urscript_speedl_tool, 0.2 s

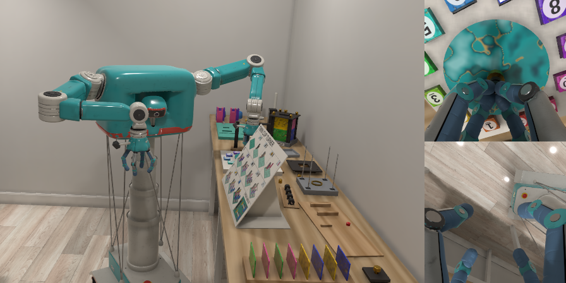R -242 538 1382, 1 100 0, 12 0 99, 67, tips 0 -40 123, 41 0 123, 0 40 123, -40 0 123. L 223 583 1851, 0 100 -1, -39 1 92, 3, tips 0 9 123, 9 0 124, 0 -8 123, -8 0 123. Base. Camera 665, 2 29 96, 100 -6 0

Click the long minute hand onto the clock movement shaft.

speedl(in_tool([0.000, 0.000, 0.000, 0.00, 0.00, 0.00]), a=5) # right
rq_move(120) # right
set_thumb([0.000, 0.000, 0.000]) # right
set_index([0.000, 0.000, 0.000]) # right
set_middle([0.000, 0.000, 0.000]) # right
set_ring([0.000, 0.000, 0.000]) # right
speedl(in_tool([0.001, -0.001, 0.027, 0.00, 0.00, 0.00]), a=5) # left
rq_move(248) # left
set_thumb([0.000, 0.000, 0.000]) # left
set_index([0.000, 0.000, 0.000]) # left
set_middle([0.000, 0.000, 0.000]) # left
set_ring([0.000, 0.000, 0.000]) # left
set_base([0.000, 0.000, 0.00])
